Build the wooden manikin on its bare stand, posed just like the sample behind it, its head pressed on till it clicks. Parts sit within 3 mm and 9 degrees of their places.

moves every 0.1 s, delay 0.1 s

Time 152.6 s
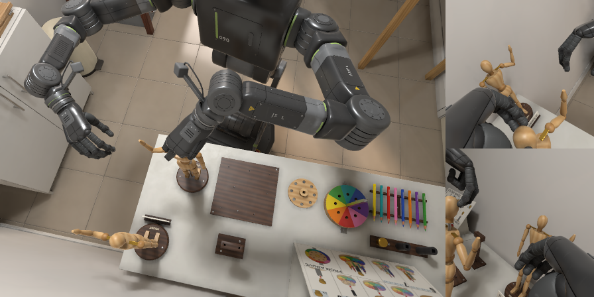C571 R421682315554582481527462412050t515514625i521579626m504580625r488580622l473582609e389673419 L473666308480597516565501576026t515473624i523432625m506431625r490457556l478458551e576637310

L501502501e500500500
L501502501e500500500
L502502501e500501500
Le500501500
hold
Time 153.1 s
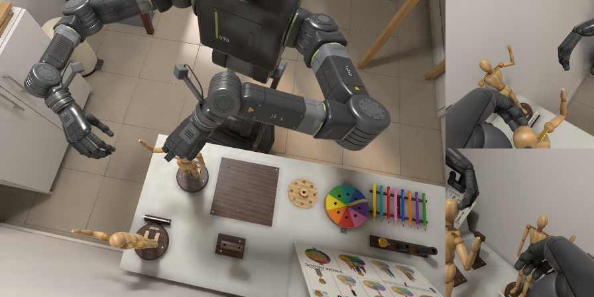C571 R421681315554582481527462412050t515514625i521579626m504580625r488580622l473582609e389673419 L472667308480597516565501576026t515473624i523432625m506431625r490457556l478458551e576637310

hold
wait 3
Lt499491498i500504499
hold
hold
Lt501482495i499508498m499511496r500500501l500500501
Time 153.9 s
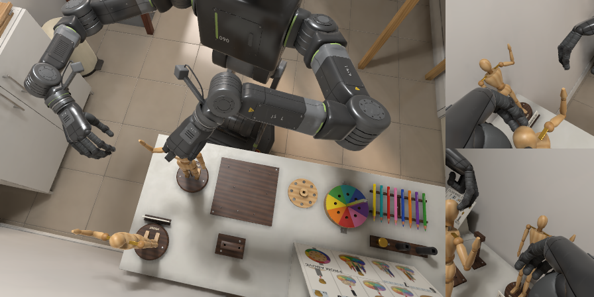C571 R421681315554582481527462412050t515514625i521579626m504580625r488580622l473582609e389673419 L473667308480597516565501576026t514473624i524432625m506431625r490457556l478458551e576638310

L502499500t503471489i499513496m499516494
L502501500t503469488i498514496m499517493
L502504500t503468487i498515495m500517493
L502507501t502477492i498510497m500514495r500500499l500500499
L502510501501500499500t502476492i498511497
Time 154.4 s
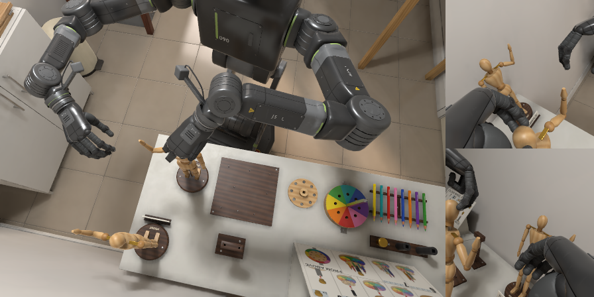C571 R421681315554582481527462412050t515514625i521579626m504580625r488580622l473582609e389673419 L473668308480597516565501576024t515471624i524434625m505432625r490457557l478458552e576638310

L501512501t502473490i498513496m500516494
L500510501t503469488i498514496m500518493l501500500
L501511501
L501513501
L501514501
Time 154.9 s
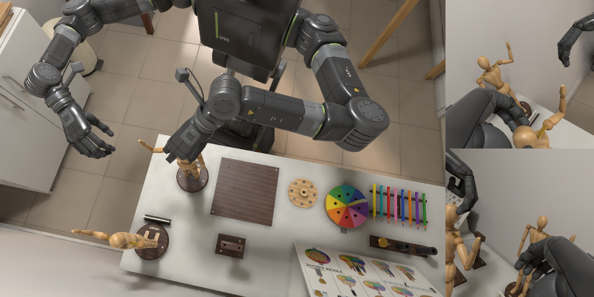C571 R421681316554582481527462412050t515514625i521579626m504580625r488580622l473582609e389673419 L473670308480597516565501576024t516471624i525434625m505432625r490457556l478458551e576639310

hold
hold
L501508500t503469487i497514496m500516494
L502506500
L502504500
L502502500t502476492i497511497m500513496
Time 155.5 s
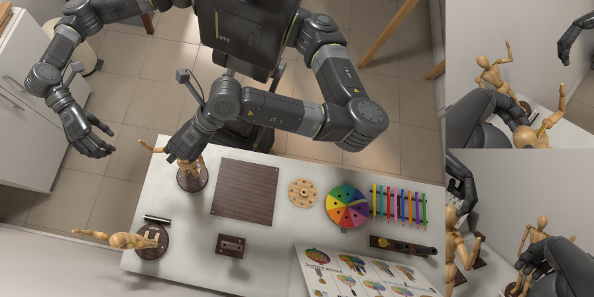C571 R421681316554582481527462412050t515514625i521579626m504580625r488580622l473582609e389673419 L473671308480597516565501576023t516471624i525434625m505432625r490457556l478458551e576640310

Lt500492498i499504499m500505499
L502502500t500501500i501500500m500499500
L502501500i500499500
L502500501
L501498501
L501497501t499500500i498500500m501500500r500503510l501503508
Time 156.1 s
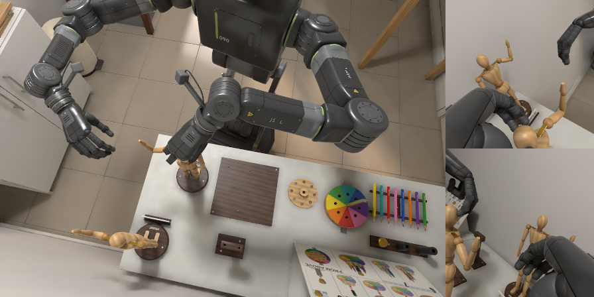C571 R421681315554582481527462412050t515514625i521579626m504580625r488580622l473582609e389673419 L473671308481597517565500576028t516474624i525431625m505430625r490457556l478458551e576640310

Lt499495499i498503499m501502499r500503509
Lt500490498i498505499m501505499r500501505l500501504
Lt501486497i499507499m500507498r500499498l500499498
Lt501486496r500500497
Lt501487497i500507499r500500497l501499498
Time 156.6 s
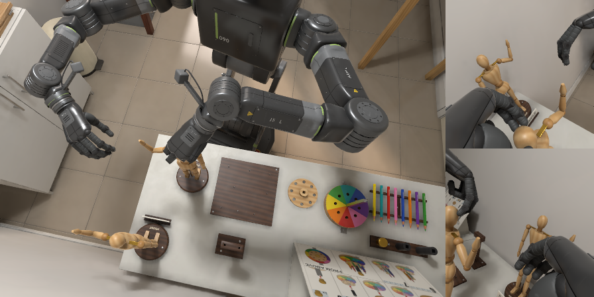C571 R421681315554582481527462412050t515514625i521579626m504580625r488580622l473582609e389673419 L473671308481597517565500576026t515472624i523432625m506431625r490459563l479460556e576640310

Lt501494499i500503499m500503499r500500499
Lt500501500i499500500m501500500r500500502l500500501
Lt500501500i499499500m500499500r500500502
Lt500502500i499498500m500498500
Lt500502500i500497500m500497500
Lt500503500i500497500m500497500
Lt500508500i500494500m500494500r500500502l500500502
Lm500496500l500501502
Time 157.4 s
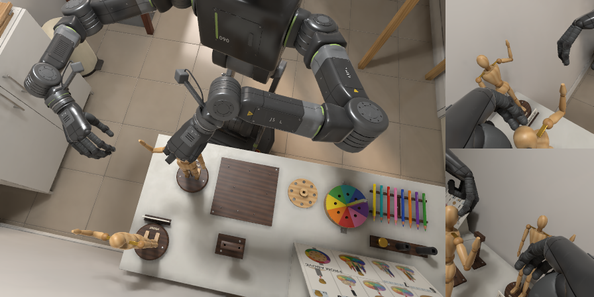C571 R421681315554582481527462412050t515514625i521579626m504580625r488580622l473582609e389673419 L473671308481597517565500576032t515475624i523429625m507428625r490459562l479460556e576639310

Lt500506500i500496500m500497500l500501503
Lr500500502
hold
hold
L503495500
L504487499
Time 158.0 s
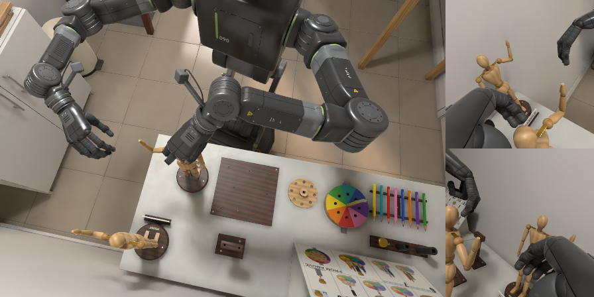C571 R421681315554582481527462412050t515514625i521579626m504580625r488580622l473582609e389673419 L473671308481597517565500576044t515483624i523424625m507423625r490460566l478461559e576640310

L507474496
L509461494
L510453493
L511450493e501478507
L510457494
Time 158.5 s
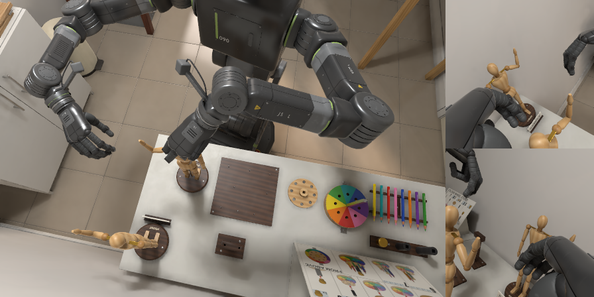C571 R421681315554582481527462412050t515514625i521579626m504580625r488580622l473582609e389673419 L475658306481597517565500576044t515483624i523424625m507423625r490460566l478461559e577635311

L508467495
L505481497
hold
hold
hold
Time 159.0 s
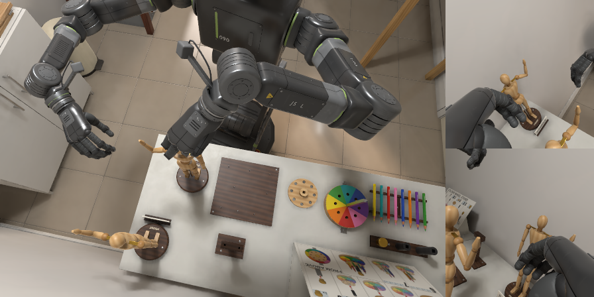C571 R421682315554582481527462412050t515514625i521579626m504580625r488580622l473582609e389673419 L478644304481597517565500576044t515483624i523424625m507423625r490460566l478461559e577629313

hold
hold
hold
hold
hold
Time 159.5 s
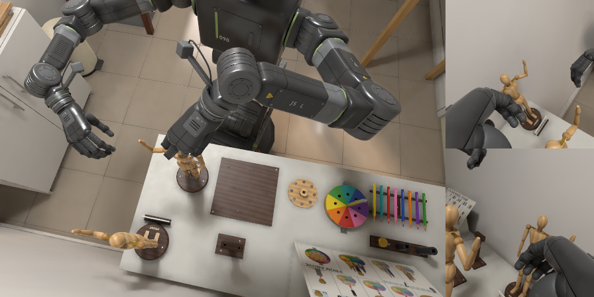C571 R421681315554582481527462412050t515514625i521579626m504580625r488580622l473582609e389672419 L478644304481597517565500576044t515483624i523424625m507423625r490460566l478461559e577629313

hold
hold
hold
hold
hold
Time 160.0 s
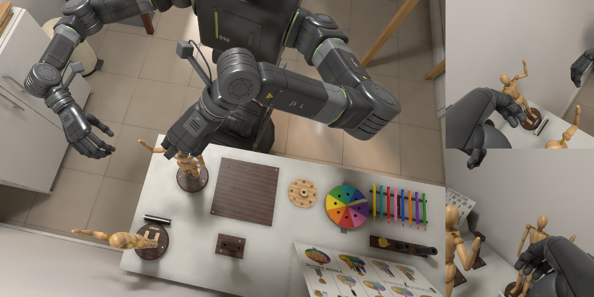C571 R421681315554582481527462412050t515514625i521579626m504580625r488580622l473582609e389672419 L478644304481597517565500576044t515483624i523424625m507423625r490460566l478461559e577629313

done
